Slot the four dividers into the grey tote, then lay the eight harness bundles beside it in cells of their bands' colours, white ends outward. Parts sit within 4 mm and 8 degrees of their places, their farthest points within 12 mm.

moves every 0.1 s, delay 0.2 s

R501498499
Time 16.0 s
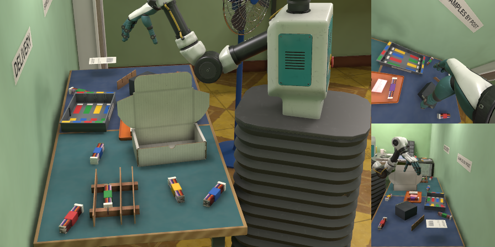C527 R460646713500600500405500532096t515488623i521606624m504606625r487607622l472604602e521659679

hold
Ri501500500r500489501l500498501
Ri502500500m501500500r500458494l502476507
Rm502500500r502436467l506446496
Rm502500500r503449447l507439468
Ri501500500r502476456l504462454
Rl502488463
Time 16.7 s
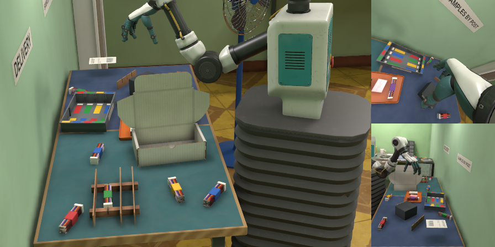C527 R460646713500600500405500532096t515488623i523605624m505606625r488563614l474578609e521659679

Rl500500483
Rt500501500i500499500m500499500r500501495l501500494
R504503502500502502500t500512501i500485501m500488500
R510510508501505505500i500485501
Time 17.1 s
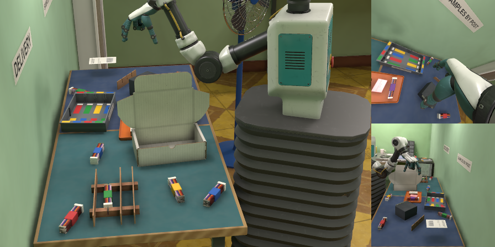C527 R460646713500600500405500532096t515488623i524605624m506606625r490539570l479539562e521659679

R519521519501511509500t500514501i500487500m500488500
R528531529501516513500t500512500i500489500m500488500
R534537535502518515500t500513500i500488500m500488500
R537539536503519516500t500513500i500488500m500488500
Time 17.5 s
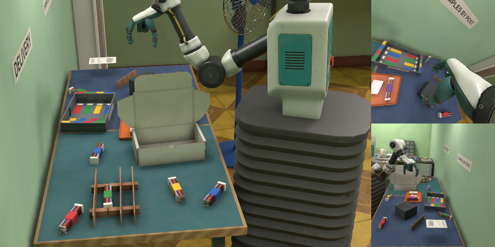C527 R463650717494600501408494538077t515500624i524590625m506594625r490540566l479539559e526666680

R532532530503516515500t500511500i500495500m500489500
R524523520502512511500t500503500i500496500m500495500
R514512510501507506500t500502500m500495500
Rt500501500m500498500
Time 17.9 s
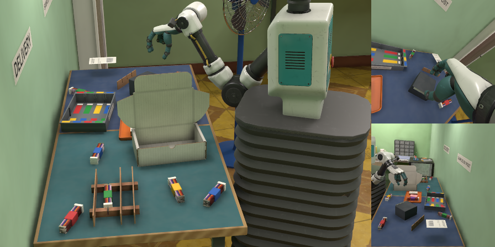C527 R476665731473596508424474559048t515515624i524577625m506580625r490540566l479539559e549687686

R501499500t501511498i500494499m500494498r500500498l500501498
Rt500504499i500497499m500498499r500500499l500501500
Rt500499500i500501500m500501500r500499500l500500501
Rr500500501
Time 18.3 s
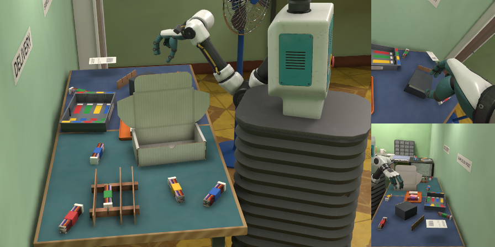C527 R479669734469594510429470563040t515519624i524574625m506574625r490540566l479539559e556690687

hold
hold
R501497497
hold
hold
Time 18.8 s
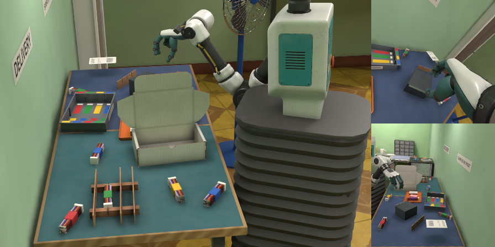C527 R479669734469595510429470563042t515519624i524575625m506575625r490540566l479539560e556690687

hold
hold
B500497503
B501490511
B502482520
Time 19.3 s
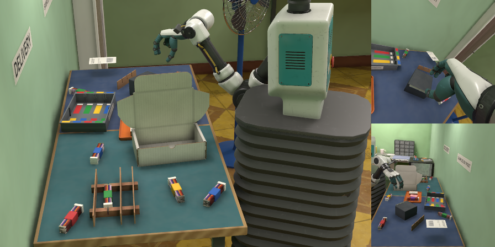C527 R479668734469595510429470563042t515519624i524575625m506575625r490540566l479539560e556690687

B503474529
B503466537
B504459544
B505454550
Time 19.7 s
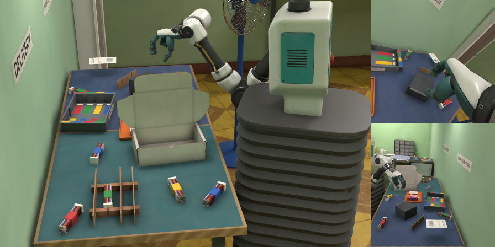C527 R475668734469595509425470559042t515519624i524575625m506575625r490540566l479539560e554690693

B506449556
B507445561
B508442564
B508441565
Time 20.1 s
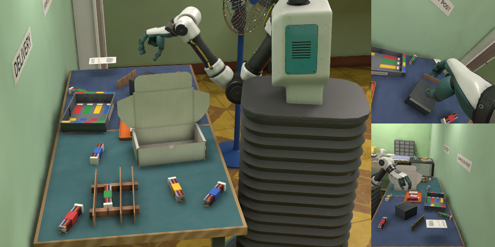C527 R464668736468595504418470548042t515519624i524575625m506575625r490540566l479539560e548690706

B508441565
B507442564
B507443563
R500498499500500501500 B507447558
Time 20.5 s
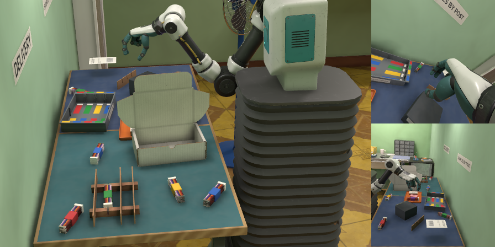C527 R449668737468595497410470531042t515519624i524575625m506575625r490540566l479539560e537690722

B506452553
B505457548
R502498498 B504463541
B503470533
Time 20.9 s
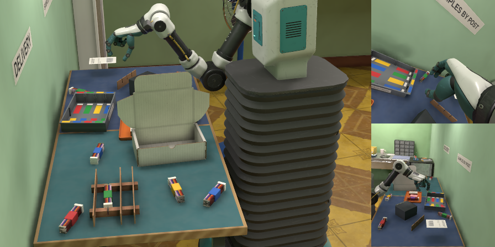C527 R435668734468594492406469515042t515519624i524575625m506575625r490540566l479539560e525690735

B502477525
B501485516
B500494507
hold
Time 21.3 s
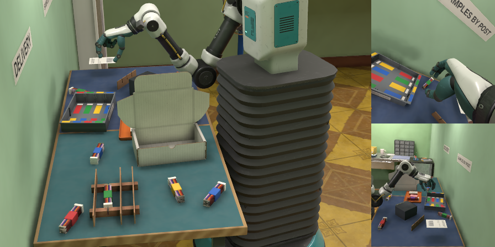C527 R427668731469594488405469505042t515519624i524575625m506575625r490540566l479539560e516690741

hold
hold
hold
hold
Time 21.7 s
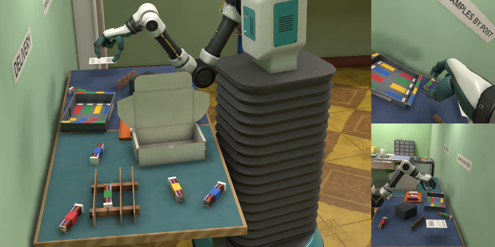C527 R427668730469594488405469504042t515519624i524575625m506575625r490540566l479539560e516690742

hold
hold
hold
R504503507500502499500
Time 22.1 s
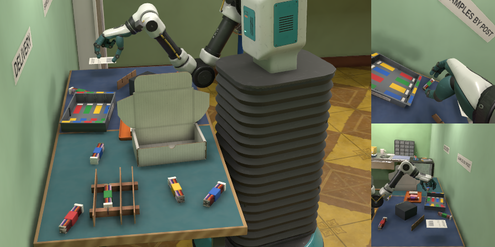C527 R426668730469594488405469504042t515519624i524575625m506575625r490540566l479539560e515690743

R507509517501505496500
R511517530501508493500
R514522538501511492500
R516526544501513491500
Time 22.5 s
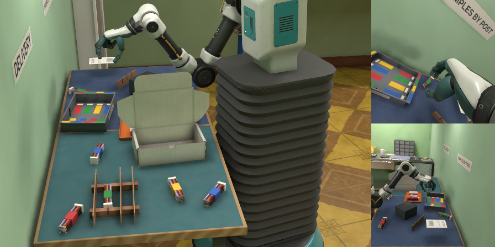C527 R427670733471595489404472507042t515519624i524575625m506575625r490540566l479539560e516691746

R517527546502514490500
R518527546502514489500
R518526545502513490500
R517526545502513490500
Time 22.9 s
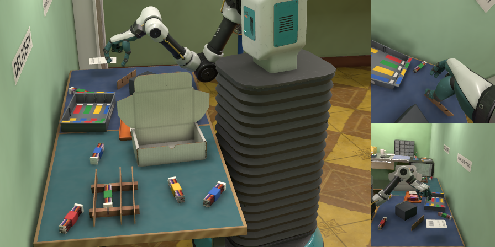C527 R433681750481598495404483523042t515519624i524575625m506575625r490540566l479539560e521692767

R516524543502513491500
R513519534501510492500
R510512524501507494500
R505505512501504497500
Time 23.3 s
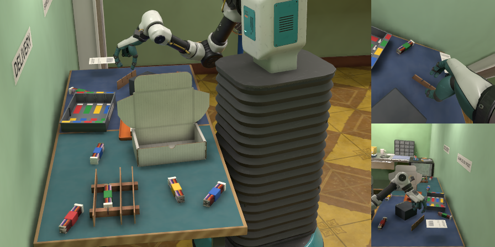C527 R440692769495600499408495540042t515519624i524575625m506575625r490540566l479539560e527686792

R502501503
hold
hold
hold
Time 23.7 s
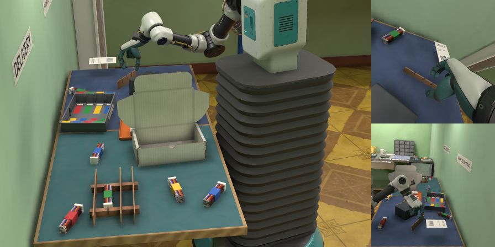C527 R443696776500600500411500546042t515519624i524575625m506575625r490540566l479539560e530680801

hold
hold
R500499499
hold
R500499498
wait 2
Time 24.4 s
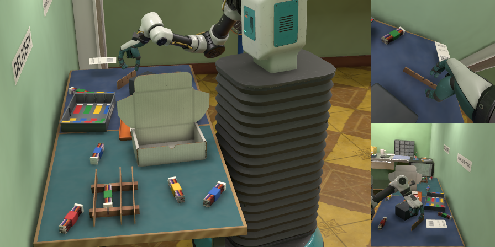C527 R443696776500600500411500546042t515519624i524575625m506575625r490540566l479539560e530680801

hold
R494503497t500505500i500495500m500496500
R488509495500499500500
R488516494t500505500m500496500
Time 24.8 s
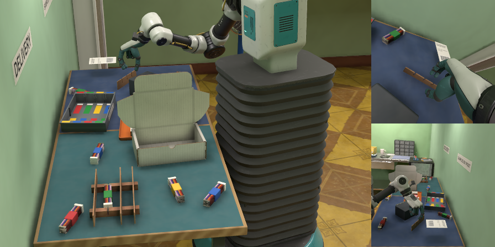C527 R443696776500600500411500546042t515519624i524575625m506575625r490540566l479539560e530681801

R492521495t500504500i500495500m500496500
R497522497t500503500m500496500
R500521499t500503500i500495500m500496500
R501517499t500504500i500495500m500496500
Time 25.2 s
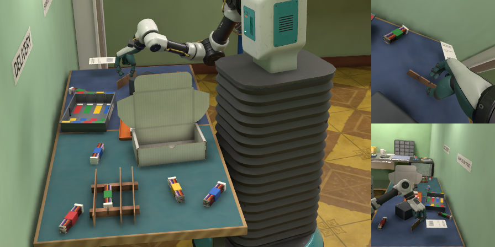C527 R438704774500600500411500545030t515525624i524568625m506570625r490540566l479539560e529686792

R501512499i500495500m500496500
R501506499t500504500i500495500m500496500
Rt499504500i500495500m500496500
Ri500495500m500496500
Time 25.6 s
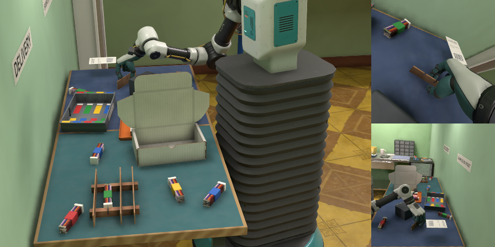C527 R438710774500600500411500545020t516528624i524562625m506565625r490540566l479539560e532689789

Rt500504500i500495500m500496500
Rt500504500i500495500m500496500
Rt500504500i500495500m500496500
Rt500504500i500495500m500496500
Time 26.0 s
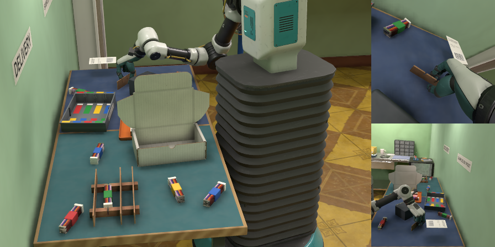C527 R438711774500600500411500545011t515533624i524556626m506560625r490540566l479539560e532689789

Rt500504500i500496500m500495500
Rt500505500m500495500
Rt500499500m500495500
Rt500506498i499495498m500499499l500500499
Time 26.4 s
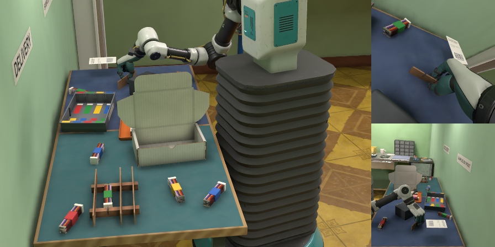C527 R438711774500600500411500545003t515536624i524552626m506555625r490540566l479539560e532689789

Rt502517493i497490496m500495496r500500497l500500498
Rt503527488i496487494m499491494l501500497
Rt504528487i496487494m499489493r500500497
Rt504526488i496486494r500500497l501501497
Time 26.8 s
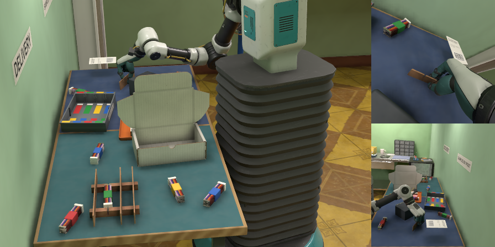C527 R438711774500600500411500545000t515538624i524550625m506553625r490540566l478539559e532689789

Rl501499497
Rm500489494
hold
hold
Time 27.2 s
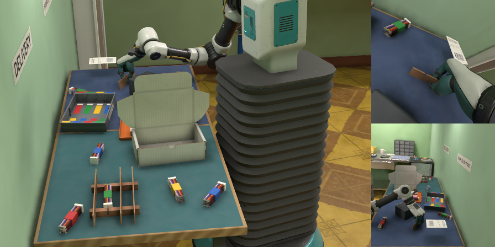C527 R438711774500600500411500545000t513539623i520551626m505553624r490540561l479539555e532689789

hold
Ri500485493
hold
hold
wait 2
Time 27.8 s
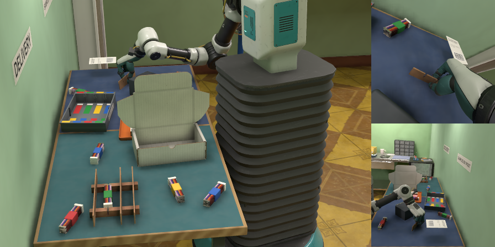C527 R438711774500600500411500545000t513539623i517550625m506552624r490540561l479538554e532689789

R500492499
R500484498500499500500
R498475492500495498500
R495471483500490496500
R490471471500482493500
R487475460500476491500
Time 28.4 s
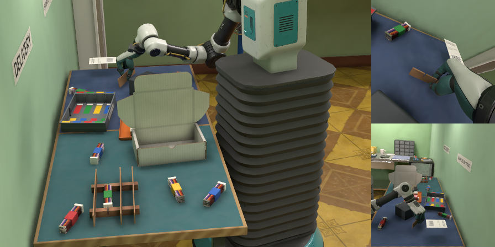C527 R438706773501600500410501543000t513539623i517551625m506552624r490540561l479538554e530688790

R485480455500471491500
R485484453500470492500
R486488455499469494500
R486490455498468496500
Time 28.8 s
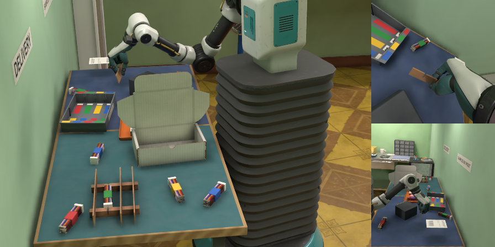C527 R433696759512599502402511513000t513539623i517551625m506552624r490540561l479538554e516688776

R487492457498468498500
R487494458498469499500
R487495458497469501500t497523489m500493496
R488496458496469502500t495521490i502487495m500495497
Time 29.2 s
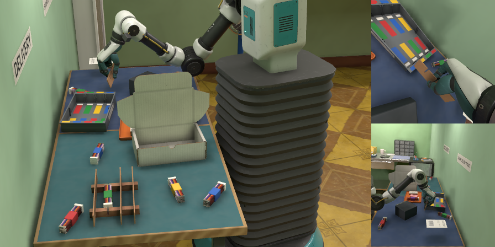C527 R427693741517598507406518470000t520541623i517552626m506549623r490540561l479538554e506685760

R488497459495469503500t493519491i502490496m499493496
R488497459495469503500
R488498459495470504500i502489496
R488499459495470504500
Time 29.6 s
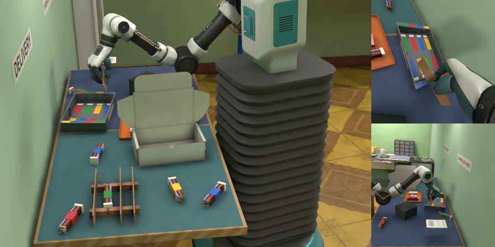C527 R422692725512599509427515433000t522543623i516553626m506549622r490540561l479538554e499680749

R488499459495469503500
R488499460495469503500
R490502462495472503500
R492506468495476503500
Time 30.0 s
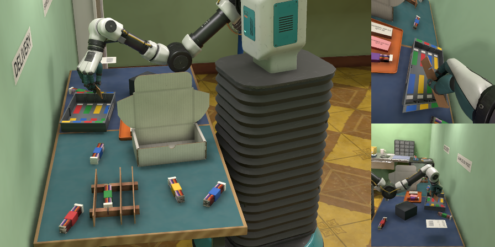C527 R416692708505600506461507408000t521545622i516556627m504548622r490540561l479538554e492672740

R495509478496484502500
R498509489498491502500
R500506496
hold
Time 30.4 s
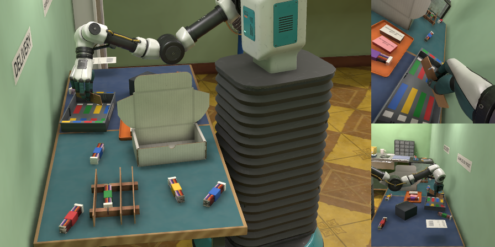C527 R412695695501600500494500400000t521545622i516556627m504548622r490540561l479538554e486661733

hold
R502498500
hold
hold
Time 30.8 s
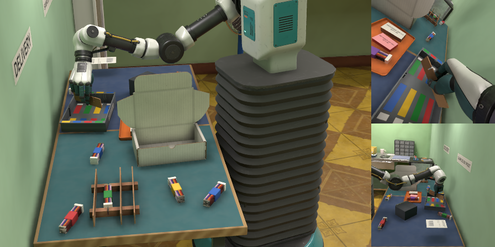C527 R411697694500600500497500400000t521545622i516556627m504548622r490540561l479538554e486661733

R501498500501505500500
R501497500502510500500
R501497499502518499500
R502496499503525499500
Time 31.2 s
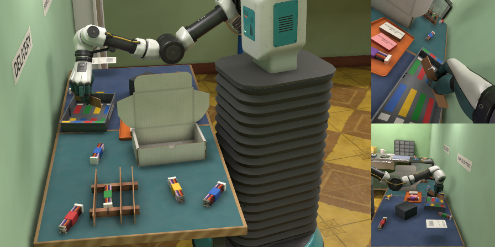C527 R411697694500600501492501400000t521545622i516556627m504548622r490540561l479538554e486661733

R502496499503529500500
R502496499503530500500
R501496499503530500500
R501496500504530499500
